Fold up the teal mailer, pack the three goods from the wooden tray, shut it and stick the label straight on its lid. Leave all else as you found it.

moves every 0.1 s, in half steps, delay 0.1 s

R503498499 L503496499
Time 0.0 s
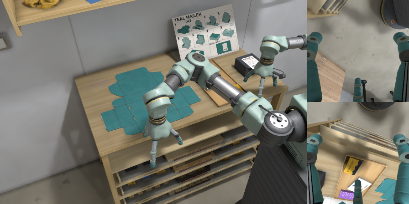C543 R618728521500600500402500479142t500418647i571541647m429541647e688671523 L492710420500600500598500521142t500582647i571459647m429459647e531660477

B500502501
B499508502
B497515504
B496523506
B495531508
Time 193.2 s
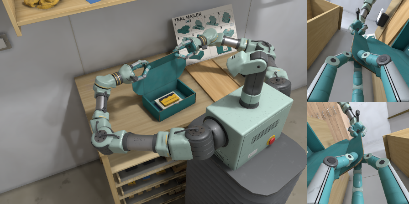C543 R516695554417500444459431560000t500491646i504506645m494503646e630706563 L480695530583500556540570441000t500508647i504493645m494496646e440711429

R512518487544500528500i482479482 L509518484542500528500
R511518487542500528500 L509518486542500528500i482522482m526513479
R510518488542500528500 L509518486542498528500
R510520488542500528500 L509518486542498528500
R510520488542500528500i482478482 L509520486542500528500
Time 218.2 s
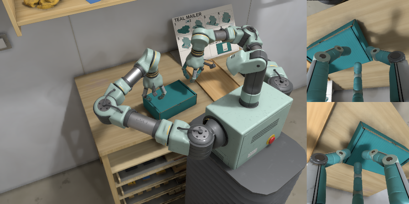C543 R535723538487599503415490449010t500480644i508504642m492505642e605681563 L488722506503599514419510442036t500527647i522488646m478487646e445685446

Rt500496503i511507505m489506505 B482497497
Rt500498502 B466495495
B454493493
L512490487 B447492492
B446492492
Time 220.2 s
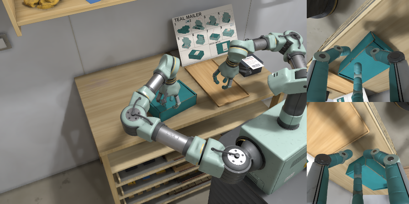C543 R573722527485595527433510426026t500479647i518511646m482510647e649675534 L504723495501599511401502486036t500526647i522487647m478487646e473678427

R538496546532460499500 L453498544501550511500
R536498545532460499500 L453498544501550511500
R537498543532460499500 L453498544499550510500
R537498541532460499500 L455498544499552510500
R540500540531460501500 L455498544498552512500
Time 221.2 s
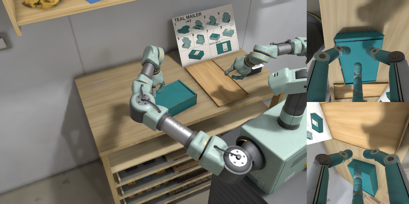C543 R588722545461578550480545413026t500479647i518511646m482510647e681682527 L485723513495599510416490554036t500526647i522487647m478487646e481673438

R546502533532460506500 L453496544501550511500
R549504532532460506500 L453496544499550510500
R551504533532462506500 L456498541499548510500
R551504531534462506500 L468498528500536508500
R553504531533462508500
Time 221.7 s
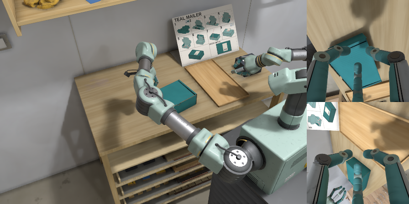C543 R596723552446566552499561421026t500479647i518511646m482510647e697689518 L476723522492599512438486577036t500526647i522487647m478487646e486672444

R556506528533464508500
R558506529535464509500
R561508527537464509500
R563510526537466509500
R560508523535472509500
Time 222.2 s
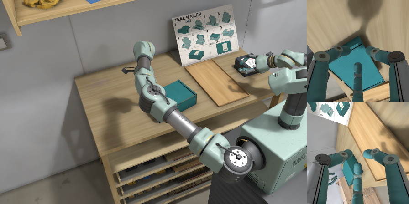C543 R607725559428550549514579441026t500479647i518511646m482510647e716694501 L474723524491599513445485582036t500526647i522487647m478487646e488672446

R553506519531478510500
R547506517527482508500
R544504514525486506500
R542504513523490505500e516510476 Le505502504
R543504511522492505500
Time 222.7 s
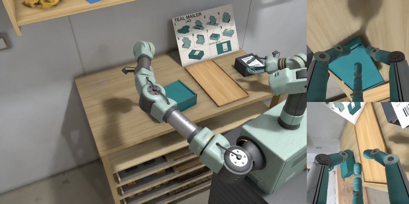C543 R617727563419536546517590460026t500479647i518511646m482510647e721694493 L474723524491599513445485582036t500526647i522487647m478487646e488672446

R543504511522494505500
R541506509522494505500
R559510512522502503500
R585518516524512503500
R604524516520526502500
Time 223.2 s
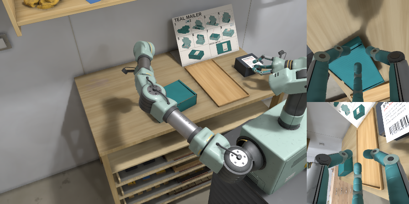C543 R627728566417527549515595473026t500479647i518511646m482510647e725701485 L474723524491599513445485582036t500526647i522487647m478487646e488672446

R607528515514538502500
R581550517506538500500
R548578521503532499500
R521576521
R506552514
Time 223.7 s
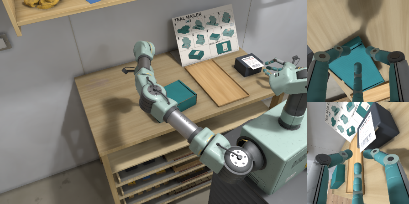C543 R644737570429522566510597478026t500479647i518511646m482510647e728707477 L474723523491599513445485582036t500526647i522487647m478487646e488672446

R501522504500504500500
hold
hold
hold
R499496497
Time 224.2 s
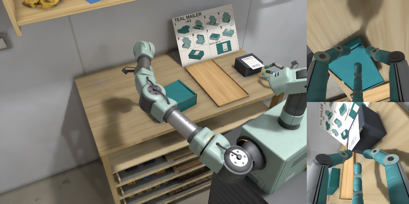C543 R645743572432522569509597478026t500479647i518511646m482510647e727712477 L474723524491599513445485582036t500526647i522487647m478487646e488672446

hold
hold
L499500497
hold
hold
L499498496
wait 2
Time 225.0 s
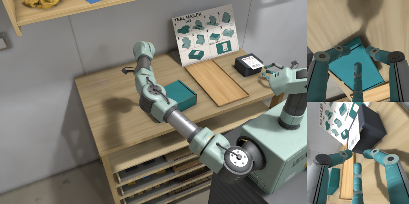C543 R644744572432522569509597478026t500479647i518511646m482510647e727712477 L474723524491599513445485582036t500526647i522487647m478487646e488672446

R492496504
R486496510
R483494515
R482496517
R483496520
R481496519e484474543
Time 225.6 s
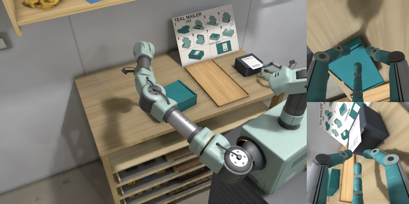C543 R642744575431522569509597478026t500479647i518511646m482510647e726712481 L474723524491599513445485582036t500526647i522487647m478487646e488672446

R476496522e480450559
R470494522t500504500i498499500m503499500e478436564
R471494518t500505500i496498500m504498500e478444558
R481498509t500505500m504498500
Rt500505500i496498500m504497500
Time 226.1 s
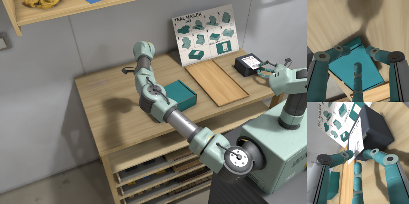C543 R638744580432523570509597478022t500482647i517510646m483510647e722704490 L474723524491599513445485582036t500526647i522487647m478487646e488672446

Rt500505500i496497500m504497500
Rt500505500m505497500
Rt500503500i496497500m505498500
Rt500500499i496498500m505498500
Ri496498500m505497500
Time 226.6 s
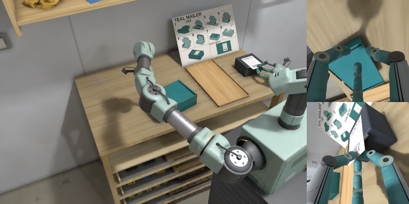C543 R637744580432522569509597478008t500487647i511506647m490506647e722703491 L474723524491599513445485582036t500526647i522487647m478487646e488672446

Rt500500499i496498500m505497500
Ri496497500m504497500
Ri495497500
Rt500503499i496498498m505498497
Rt500508497i491496494m510495493
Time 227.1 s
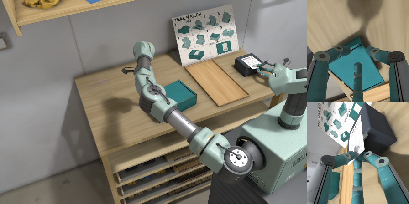C543 R637744580432522569509597478001t500487646i507502647m494502647e722703491 L474723524491599513445485582036t500526647i522487647m478487646e488672446

Rt500512494i486493489m516492488
Rt500513493i484492489m517491488
R499496496m517491488
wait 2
R499484496
R499470496
R501448496
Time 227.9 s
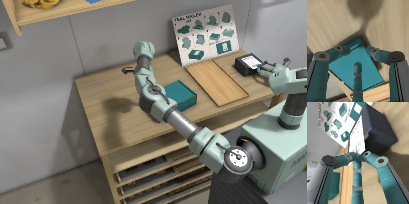C543 R637743580432522569509597478000t500489646i506501645m495501646e721703491 L474723524491599513445485582036t500526647i522487647m478487646e488672446

R501430496
R500418494m517492489
R498416493
R495416494
R495426496
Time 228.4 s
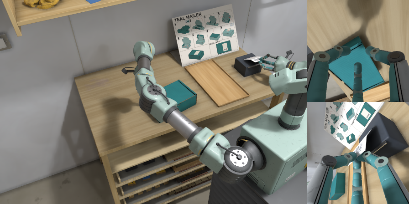C543 R638729580432523570509597477000t500489646i506501645m495501646e723695489 L474723524491599513445485582036t500526647i522487647m478487646e488672446

R495448496
R497470497
hold
hold
hold
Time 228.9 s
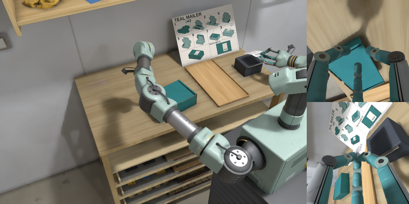C543 R637723580432523569509597478000t500489646i506501645m495501646e723690489 L474723524491599513445485582036t500526647i522487647m478487646e488672446

R499496497
hold
hold
R464488480500498500500e491500514
R429482465e483496528
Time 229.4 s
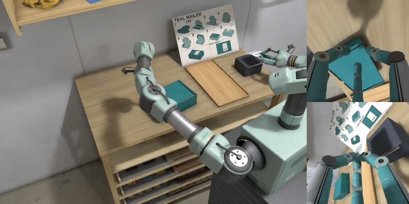C543 R636722580432522569509597478000t500489646i506501645m495501646e723690489 L474723524491599513445485582036t500526647i522487647m478487646e488672446

R395482448500496500500
R379490439500494500500
R376496436500494500500
R374498435500494500500
R374498435500494500500e440556571
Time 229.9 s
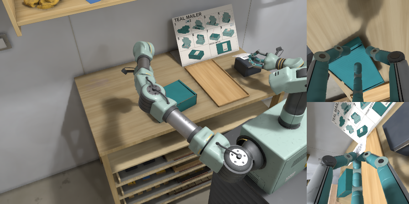C543 R616720570429522567509597478000t500489646i506501645m495501646e719691496 L474723524491599513445485582036t500526647i522487647m478487646e488672446

R374498435500494500500
R374498435500494500500
R373496437500494500500
R371494436500494500500
R371494436500494500500
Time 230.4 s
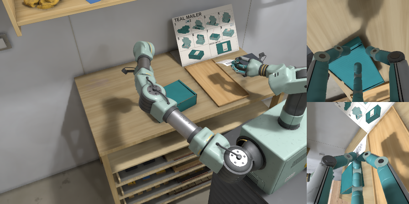C543 R588720557426522564510597478000t500489646i506501645m495501646e701705514 L474723524491599513445485582036t500526647i522487647m478487646e488672446

R372496435500494500500
R372496435501494498500
R372496435501494498500
R372496435500494500500
R373496437502494501500
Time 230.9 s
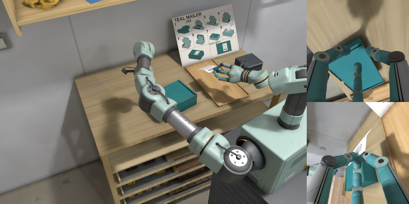C543 R562720545424523561512597478000t500489646i506501645m495501646e674717528 L474723524491599513445485582036t500526647i522487647m478487646e488672446

R373496437502494501500
R373496437500494500500
R372496435500494500500e342522509
R372496435500494500500e344518497
R374498435500494500500 L503500497
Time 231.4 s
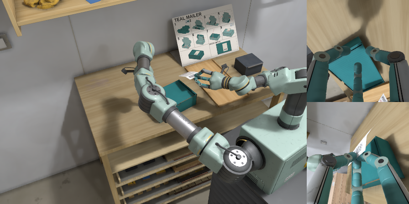C543 R537720533422522558512597479000t500489646i506501645m495501646e642724531 L474723524491599513445485582036t500526647i522487647m478487646e488672446

R377508436500494500500 L515508505
R388524442500494500500 L529520515500502500500
R420550456 L541530523
R455570471 L544532526
R485576483 L548534528502502501500
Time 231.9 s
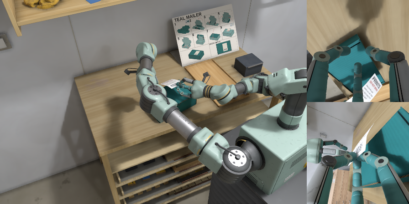C543 R517725523420523555513597480000t500489646i506501645m495501646e623728527 L477727526491599513446485583036t500526647i522487647m478487646e489674448

R500566487 L546532527
R504542493 L534522519
R504522495
hold
hold
